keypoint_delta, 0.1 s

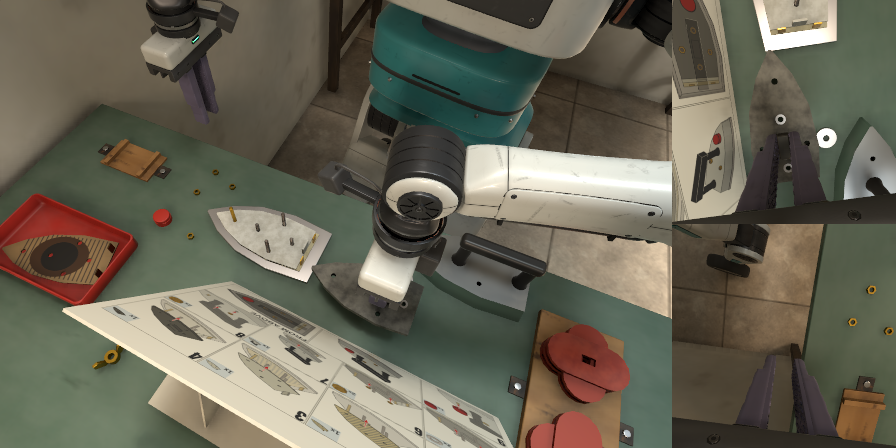R -218 526 555, 0 100 0, -41 0 -91, 20. L 82 511 203, 0 100 0, 40 0 92, 14. Base. Camera 580, 3 86 52, 100 -4 0

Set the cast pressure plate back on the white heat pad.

R500500500500501500500501500 L448481537493501488504501513 B500500500
